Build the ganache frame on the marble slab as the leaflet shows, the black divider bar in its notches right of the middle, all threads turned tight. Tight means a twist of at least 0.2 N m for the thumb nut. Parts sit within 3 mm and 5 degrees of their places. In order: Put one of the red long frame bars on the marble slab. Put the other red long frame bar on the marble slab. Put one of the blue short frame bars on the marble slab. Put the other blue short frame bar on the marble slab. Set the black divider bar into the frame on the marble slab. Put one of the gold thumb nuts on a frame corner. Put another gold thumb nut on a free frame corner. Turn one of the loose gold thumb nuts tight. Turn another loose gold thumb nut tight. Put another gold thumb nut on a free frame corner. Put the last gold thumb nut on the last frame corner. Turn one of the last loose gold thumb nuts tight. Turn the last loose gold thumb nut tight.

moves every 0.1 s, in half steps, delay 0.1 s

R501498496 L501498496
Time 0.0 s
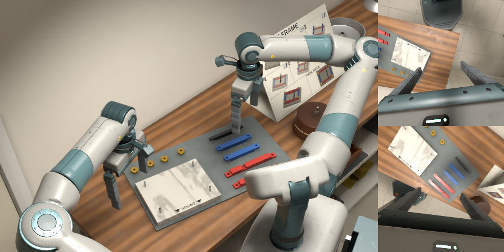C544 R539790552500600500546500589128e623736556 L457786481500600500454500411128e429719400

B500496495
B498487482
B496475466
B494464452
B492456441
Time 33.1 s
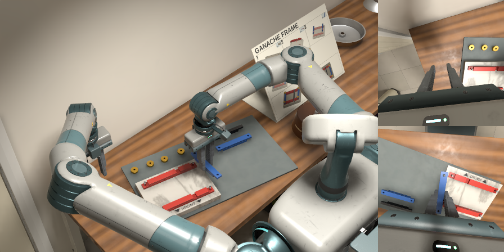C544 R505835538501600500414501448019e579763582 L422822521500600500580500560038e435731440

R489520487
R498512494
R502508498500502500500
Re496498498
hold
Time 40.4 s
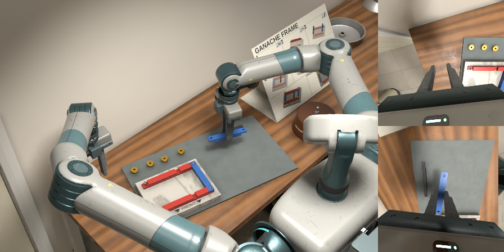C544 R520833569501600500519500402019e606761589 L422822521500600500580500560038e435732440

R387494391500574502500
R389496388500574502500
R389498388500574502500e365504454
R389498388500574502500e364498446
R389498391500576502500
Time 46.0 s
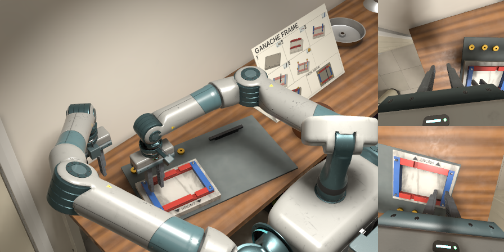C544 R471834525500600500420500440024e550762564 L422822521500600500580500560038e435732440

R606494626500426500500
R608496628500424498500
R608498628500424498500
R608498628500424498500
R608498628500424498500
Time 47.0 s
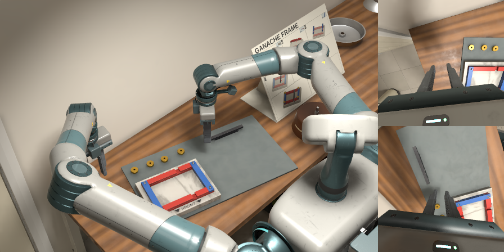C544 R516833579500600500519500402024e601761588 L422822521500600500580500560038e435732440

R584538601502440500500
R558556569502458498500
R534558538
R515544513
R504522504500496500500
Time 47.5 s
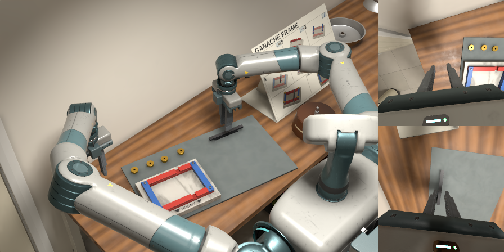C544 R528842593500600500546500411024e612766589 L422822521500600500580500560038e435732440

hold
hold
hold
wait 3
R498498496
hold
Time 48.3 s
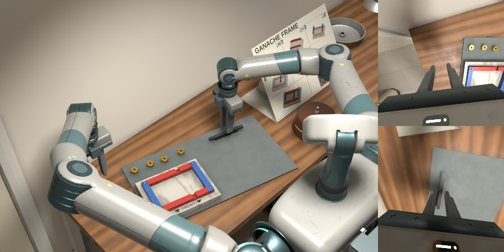C544 R528844593500600500547500412024e612766589 L422822521500600500580500560038e435732440

hold
hold
hold
R502516498
R500532498502502500500
R500540498
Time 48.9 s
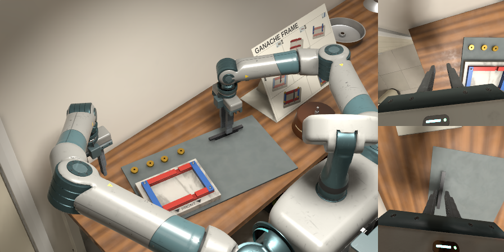C544 R527847593500600500546500411024e612768589 L422822521500600500580500560038e435732440

R500534498
R502522498
R502512498
hold
R500500500500500502476
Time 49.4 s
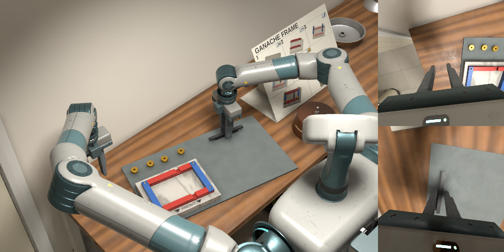C544 R527851593500600501546500411024e611770589 L422822521500600500580500560038e435732440

hold
hold
R502498498500500500500
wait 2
R500472498
R500444496e496470502
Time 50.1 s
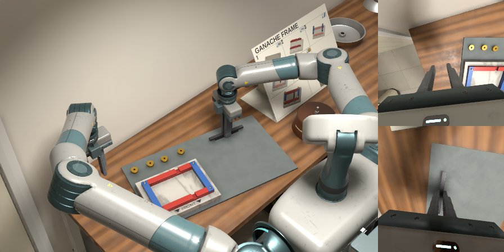C544 R527849593500600500546500411011e612770589 L422822521500600500580500560038e435732440

R493410486500508502500e494454502
R486396469498520502500e486452501
R464412432496546504500e470462498 Le502500508
R444444397494570506500e450480495
R428474370490588507500e435498492
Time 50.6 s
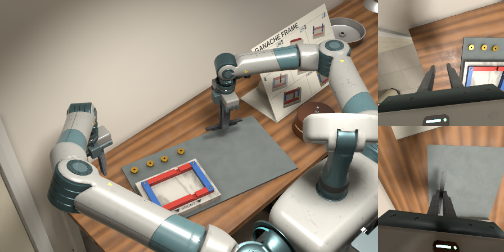C544 R522834585497600499526500403011e609762589 L422822521500600500580500560038e435731440

R421488358489598509500e425506488
R421494354487602509500
R421498352486602507500
R421498352484602507500
R419498353482602505500
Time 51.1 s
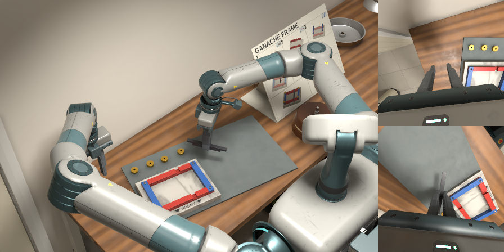C544 R504833553490599495452491413011e592763586 L422822521500600500580500560038e435731440

R423502356480600505500
R428506368480594505500
R446518397484572503500
R464530430488548503500
R484532463494526502500e473522486
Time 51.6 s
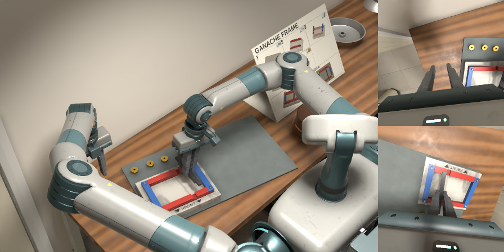C544 R492836532484598492416482449011e576768580 L422822521500600500580500560038e435731440

R493524484
R500514494
R502508498
hold
hold
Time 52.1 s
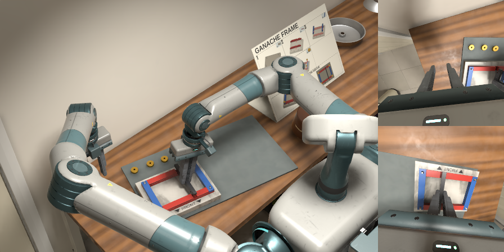C544 R491839530483598491413481454011e575770579 L422822521500600500580500560038e435731440

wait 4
R504498500
hold
hold
hold
R502508502
R502516504500502500500
R502518502
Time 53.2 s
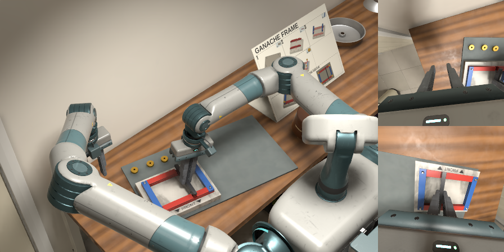C544 R491841530483598491413481454011e575771580 L422822521500600500580500560038e435731440

R502514502
R504508500
R506504502500500498500
R506504500505500490500
R504508500509500481500
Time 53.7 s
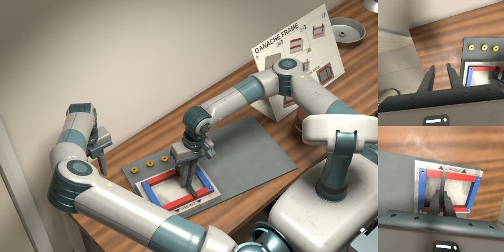C544 R491843531484598492413482455011e575772579 L422822521500600500580500560038e435731440

R502512500514500473500
R502514498514500473500
R502514498509500479500
hold
hold
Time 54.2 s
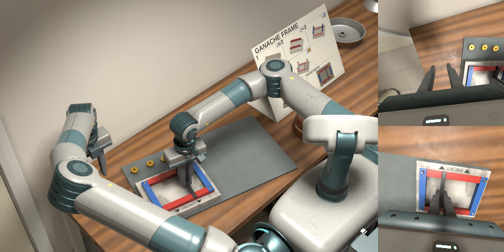C544 R491844531499600502411500454011e564768574 L422822521500600500580500560038e435731440

hold
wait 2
R502502498
R502494498496498500500
R502484498491498511500
R500476498485500523500
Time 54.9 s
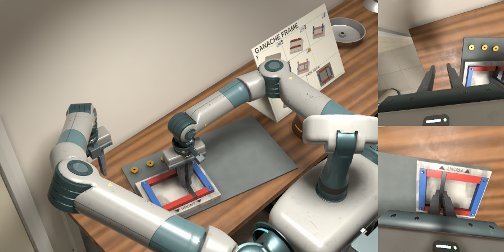C544 R491844531499600501411499454011e565769574 L422823521500600500580500560038e435731440

R500472498484500527500
R502474498485500525500
R502484498491500517500
hold
hold
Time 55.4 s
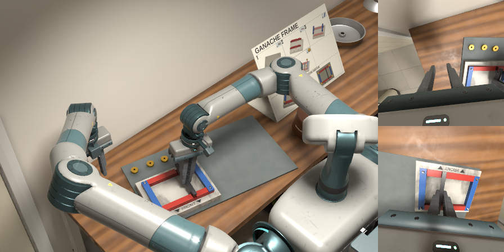C544 R491839530484598492413482455011e575771579 L422822521500600500580500560038e435731440

hold
hold
hold
R502506500496498498500
R502514500494496496500
R502518500
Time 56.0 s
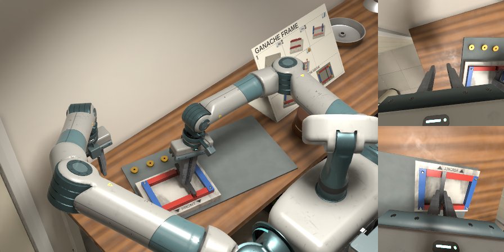C544 R491840530484598490413481454011e575772579 L422822521500600500580500560038e435731440

R502514500
R504508500
R504504500
R504506500504500492500
R504508500509500481500
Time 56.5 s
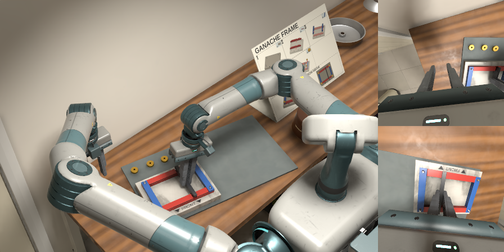C544 R491843531486598488413482454011e575773579 L422822521500600500580500560038e435731440

R502512500515500475500
R502514500518500473500
hold
hold
R502512500504502498500
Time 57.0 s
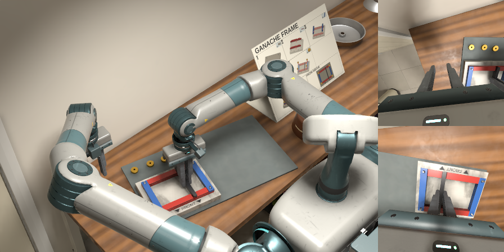C544 R491844531502600495412499453011e565770574 L422822521500600500580500560038e435731440

hold
R502506500
R500506500504500502500
R500502500
R500494500
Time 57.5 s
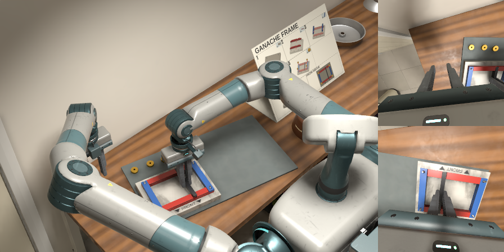C544 R491844531503600496412500453011e564770574 L422822521500600500580500560038e435731440

R500486500498500508500
R500478498491500521500
R500472498486500527500
R502474498486500527500
R502480498489500521500
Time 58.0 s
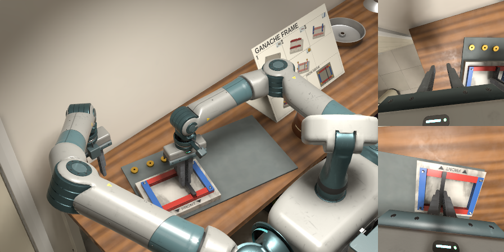C544 R491841530492599492412489453011e571770578 L422822521500600500580500560038e435731440

R502488498493500512500
hold
hold
hold
hold
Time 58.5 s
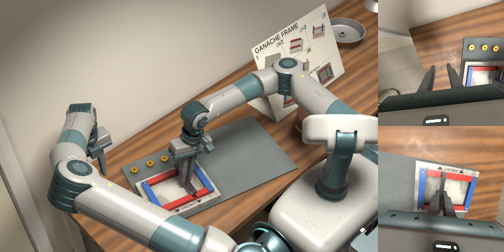C544 R491839530485598488413481454011e575771579 L422822521500600500580500560038e435731440

R500506500504502504500
R500512500508504508500
R500518500e498504498
R502516500
R502512498
R502508500
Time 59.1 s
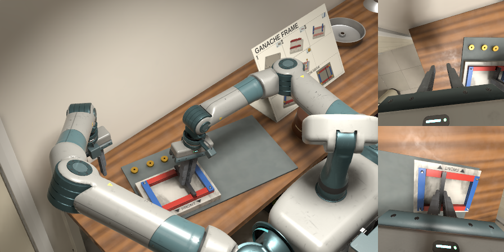C544 R491842530482598492413480455011e576772580 L422822521500600500580500560038e435731440

R502504500
hold
hold
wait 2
R504500500502500498500
R504502500505500490500
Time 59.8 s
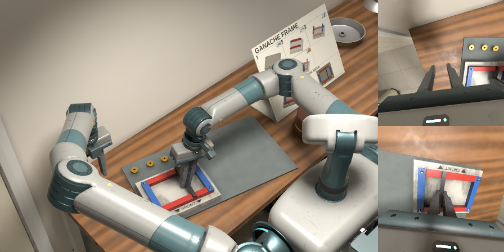C544 R491843530482598492413480455011e576772579 L422822521500600500580500560038e435731440

R504506500511500481500
R504508498515500475500
R504510498515500475500
R502506498511500481500
hold
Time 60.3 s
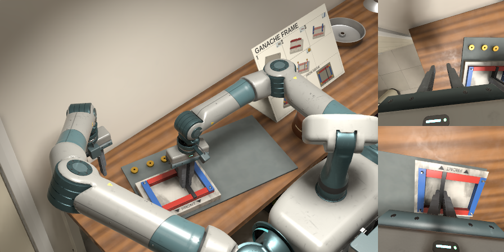C544 R491845530495600499412495454011e566770575 L422822521500600500580500560038e435731440

R502500500
hold
hold
R502500500500500500513
hold
